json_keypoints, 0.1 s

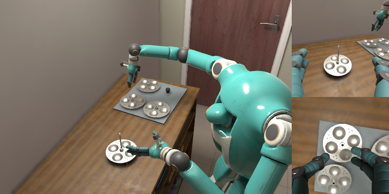R 450 -594 167, 13 -7 -99, -46 -89 0, 43, tips 0 -31 145, 12 29 146, -12 29 146. L 487 -24 220, 47 -85 -25, -87 -49 1, 126, tips 0 75 145, 12 -74 147, -12 -74 147. Base. Camera 627 840 1091, -15 -80 -58, -98 20 -3
{"right": {"points": [434.1, -586.6, 285.5, 464.1, -566.5, 166.9, 435.4, -622.4, 166.8], "thumb": [0.0, -30.6, 145.3], "index": [11.5, 29.3, 146.5], "middle": [-11.5, 29.3, 146.5]}, "left": {"points": [430.6, 77.8, 249.8, 423.5, -59.4, 220.7, 551.0, 12.0, 219.6], "thumb": [0.0, 75.1, 145.5], "index": [11.5, -74.1, 146.5], "middle": [-11.5, -74.1, 146.5]}, "base": [0.0, 0.0, 0.000]}

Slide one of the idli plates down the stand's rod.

{"right": {"points": [433.3, -588.0, 246.5, 463.4, -567.7, 127.9, 434.6, -623.8, 127.8], "thumb": [0.0, -30.6, 145.4], "index": [11.5, 29.6, 146.5], "middle": [-11.5, 29.6, 146.5]}, "left": {"points": [430.6, 77.8, 250.0, 423.6, -59.5, 220.9, 551.0, 12.0, 219.8]}, "base": [-0.1, 0.0, 0.000]}
